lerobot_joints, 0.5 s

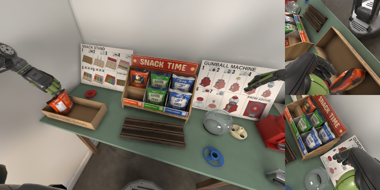R joints 111 85 -77 120 -77 81 -169, 377 -322 337, 0 1 -100, 89 46 0, 96, tips 15 -12 123, 21 106 124, 4 106 125, -13 107 122, -28 104 102. L joints 94 73 -92 55 115 -95 -117, 441 565 176, 20 21 -96, 11 97 23, 37, tips 15 -21 124, 21 -73 126, 4 -73 126, -12 -74 122, -27 -76 109. Torso joints 460. Base. Head 9 45. Camera 102 13 582, 70 11 -71, 16 -99 0
{"right_j1.pos": 110.9, "right_j2.pos": 85.3, "right_j3.pos": -77.0, "right_j4.pos": 119.6, "right_j5.pos": -77.1, "right_j6.pos": 81.3, "right_j7.pos": -168.6, "right_grip.pos": 100, "right_thumb_x.pos": 14.9, "right_thumb_y.pos": -12.0, "right_thumb_z.pos": 123.1, "right_index_x.pos": 21.1, "right_index_y.pos": 105.6, "right_index_z.pos": 124.2, "right_middle_x.pos": 4.0, "right_middle_y.pos": 106.3, "right_middle_z.pos": 125.3, "right_ring_x.pos": -12.5, "right_ring_y.pos": 106.7, "right_ring_z.pos": 121.6, "right_little_x.pos": -28.1, "right_little_y.pos": 104.4, "right_little_z.pos": 102.2, "left_j1.pos": 94.4, "left_j2.pos": 72.6, "left_j3.pos": -91.7, "left_j4.pos": 55.2, "left_j5.pos": 114.9, "left_j6.pos": -94.5, "left_j7.pos": -116.6, "left_grip.pos": 39, "left_thumb_x.pos": 14.8, "left_thumb_y.pos": -20.8, "left_thumb_z.pos": 124.4, "left_index_x.pos": 20.7, "left_index_y.pos": -72.6, "left_index_z.pos": 125.8, "left_middle_x.pos": 4.1, "left_middle_y.pos": -73.0, "left_middle_z.pos": 125.6, "left_ring_x.pos": -12.4, "left_ring_y.pos": -73.6, "left_ring_z.pos": 121.9, "left_little_x.pos": -27.2, "left_little_y.pos": -75.6, "left_little_z.pos": 109.3, "t1.pos": 460.3, "forward.pos": 0.0, "left.pos": 0.0, "turn_left.pos": 0.0, "pan.pos": 9.0, "tilt.pos": 45.1}

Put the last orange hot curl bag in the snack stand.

{"right_j1.pos": 110.9, "right_j2.pos": 85.3, "right_j3.pos": -77.0, "right_j4.pos": 119.6, "right_j5.pos": -77.1, "right_j6.pos": 81.3, "right_j7.pos": -168.6, "right_grip.pos": 100, "right_thumb_x.pos": 14.9, "right_thumb_y.pos": -12.0, "right_thumb_z.pos": 123.1, "right_index_x.pos": 21.1, "right_index_y.pos": 105.6, "right_index_z.pos": 124.3, "right_middle_x.pos": 3.9, "right_middle_y.pos": 106.3, "right_middle_z.pos": 125.3, "right_ring_x.pos": -12.6, "right_ring_y.pos": 106.7, "right_ring_z.pos": 121.6, "right_little_x.pos": -28.2, "right_little_y.pos": 104.3, "right_little_z.pos": 102.2, "left_j1.pos": 86.9, "left_j2.pos": 72.4, "left_j3.pos": -91.7, "left_j4.pos": 55.3, "left_j5.pos": 117.3, "left_j6.pos": -87.0, "left_j7.pos": -119.0, "left_grip.pos": 39, "left_thumb_x.pos": 14.9, "left_thumb_y.pos": -20.9, "left_thumb_z.pos": 124.4, "left_index_x.pos": 20.7, "left_index_y.pos": -73.0, "left_index_z.pos": 125.6, "left_middle_x.pos": 4.1, "left_middle_y.pos": -72.9, "left_middle_z.pos": 125.5, "left_ring_x.pos": -12.4, "left_ring_y.pos": -73.6, "left_ring_z.pos": 121.9, "left_little_x.pos": -27.2, "left_little_y.pos": -75.7, "left_little_z.pos": 109.3, "t1.pos": 460.3, "forward.pos": 0.0, "left.pos": 0.1, "turn_left.pos": 0.0, "pan.pos": 9.0, "tilt.pos": 45.1}
